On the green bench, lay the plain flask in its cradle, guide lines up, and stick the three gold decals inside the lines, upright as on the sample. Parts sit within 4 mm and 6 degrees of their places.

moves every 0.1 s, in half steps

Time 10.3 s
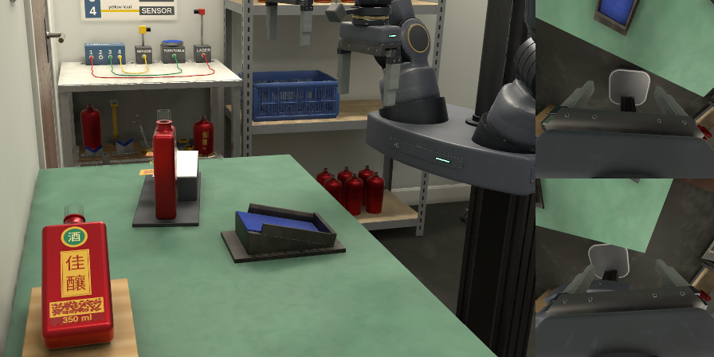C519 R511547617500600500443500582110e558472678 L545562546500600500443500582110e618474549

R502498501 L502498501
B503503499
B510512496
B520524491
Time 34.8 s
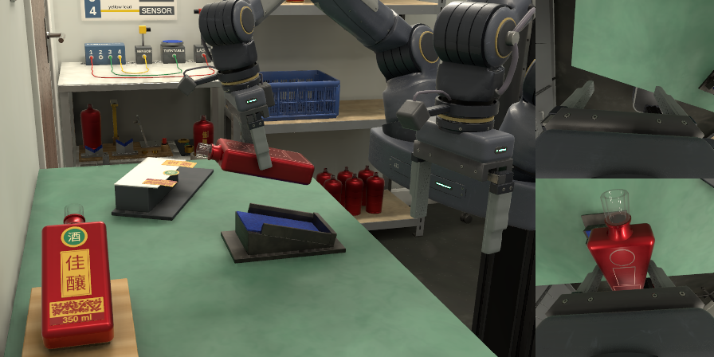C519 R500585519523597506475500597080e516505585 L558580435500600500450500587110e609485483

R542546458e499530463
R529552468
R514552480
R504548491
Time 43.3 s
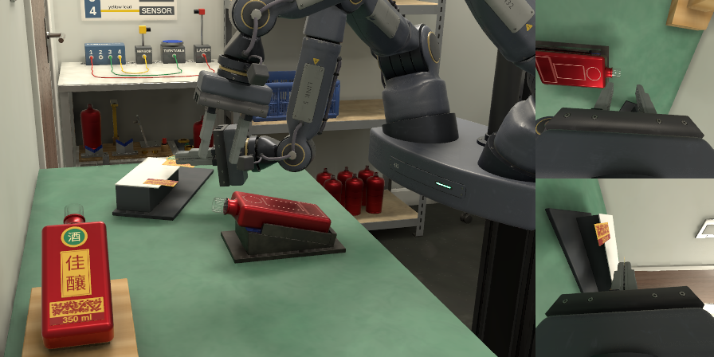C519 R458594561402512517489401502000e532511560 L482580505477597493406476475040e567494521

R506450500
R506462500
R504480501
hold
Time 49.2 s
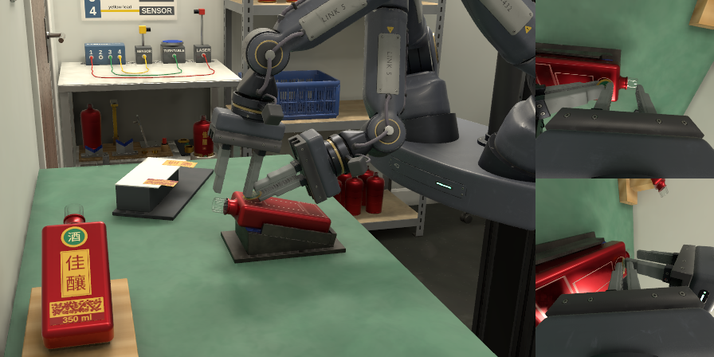C519 R497595509410537477464407489007e553502555 L487594506478597494406477474041e566495521

R504496501 L497508501
R506498502 L497512501
R509498504
R513500505 L497514501
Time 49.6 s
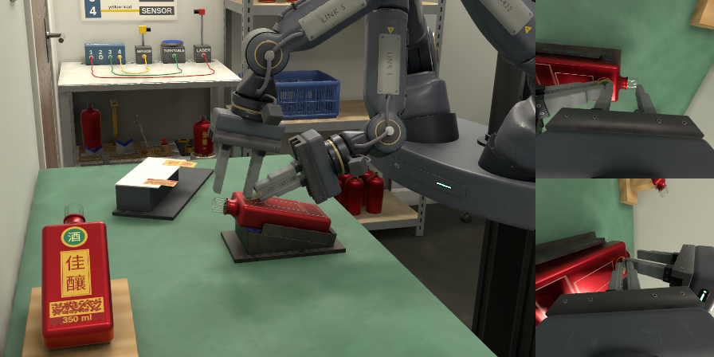C519 R497595509410537476464407490007e553502555 L487594506478597494406478473041e566495521

R521500506
R525498507
R526498510
R528500511
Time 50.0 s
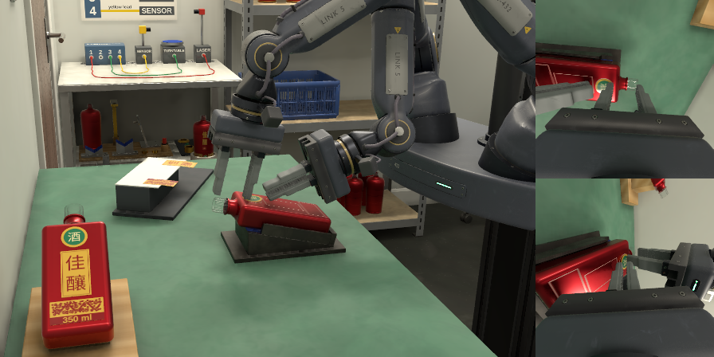C519 R502595510410537476465407489007e555501555 L487595506478597494406477473041e565496521

R525498507
R519498505
R511498504
hold
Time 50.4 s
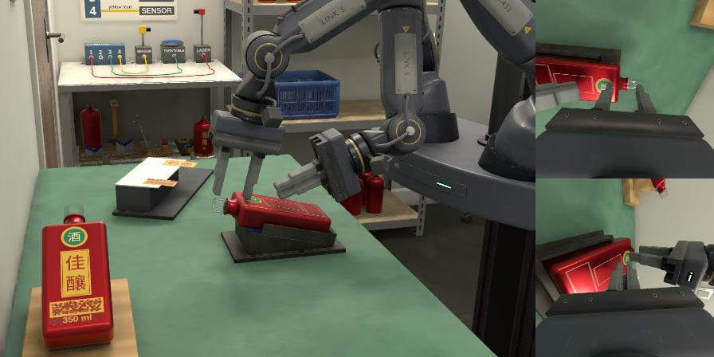C519 R506595511410537476465407489007e557501554 L487595506478597494406477473041e565496521

hold
hold
hold
R509492505 L501496503
R518482509500500496494 L506488502
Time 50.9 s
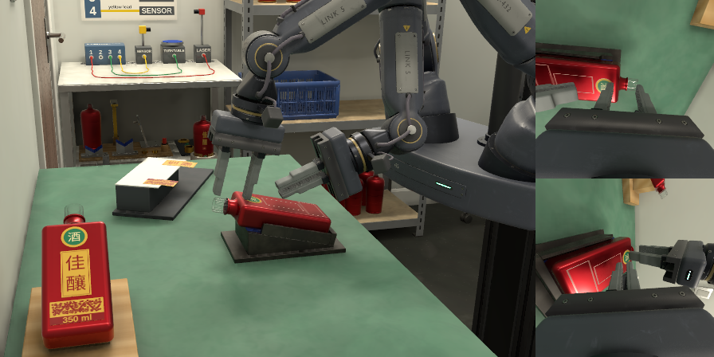C519 R507594512410537476464407489007e558500555 L487595506478597494406477473040e566496521

R530472516502500490500 L515486506
R538466523505500482500 L524490509
R536472533508500473500 L521502508
R530476544508500467500 L512512502
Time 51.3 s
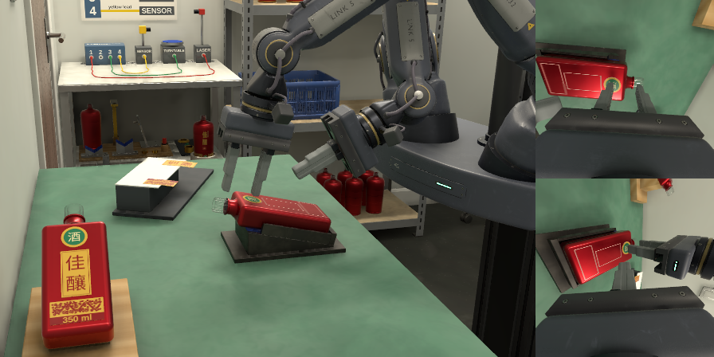C519 R514588517417551478451414486000e557490564 L491594507477597494407476473040e568493521

R522482549509500465500 L502518501
R518484554510500463500 L499516502
R513490556510500463500 L499508502
R508494557508500462500 L499506502
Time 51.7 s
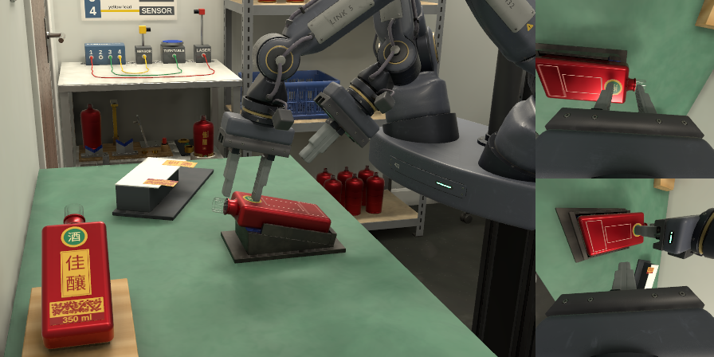C519 R517585528434573482430431480000e551480582 L491596507477597494407476473040e567494521

R506496558510500463500 L501498503
R504496562510502463500 L505486504502502501503
R504496562509500465500 L505466508502504505500
R505496560509500465500 L506448513503508508500
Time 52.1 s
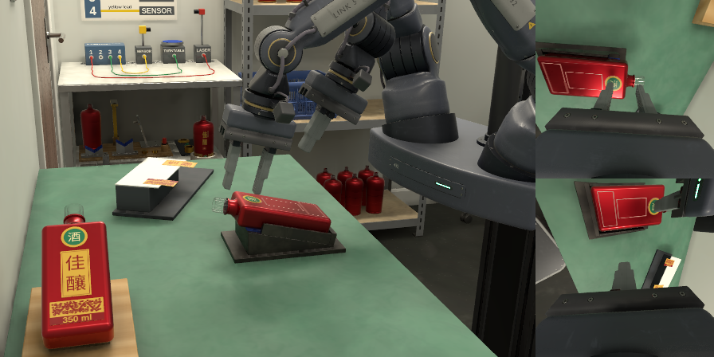C519 R518585541455589488415454477000e545476600 L491592508475597495406475475043e570492521

R504496557509500465500 L497450525508514512500
R506496552508500467500 L487458534511522517500
R506496539507500475500 L475474542514524520500
R505496526504500484500 L469484548513524522500
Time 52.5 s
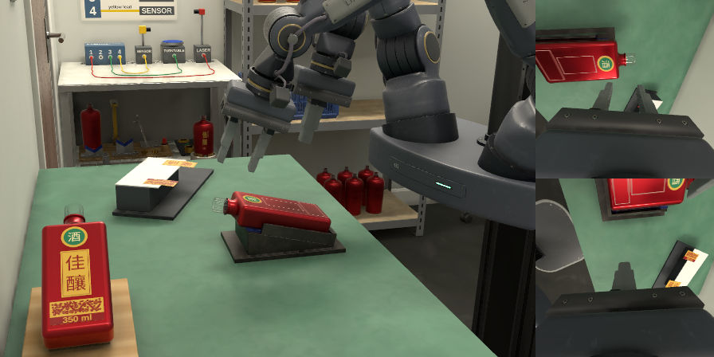C519 R519584550475597493407474475000e541476613 L488584516464593508407465487043e575488516

R503496514503500493500 L464494550512526524500
L462500550512526526500
L462506548512524526500
L462510548512524526500
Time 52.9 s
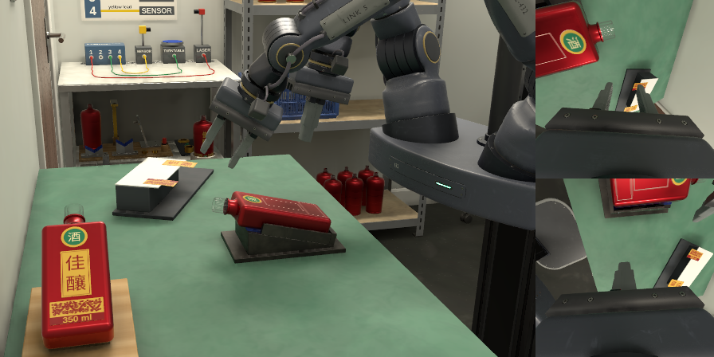C519 R519584551477597494406476475000e541476614 L479585526451584523414449500043e574491508

L462510548511522528500
L461508547510522530500
L463508546508520529500
L466506543507520526500
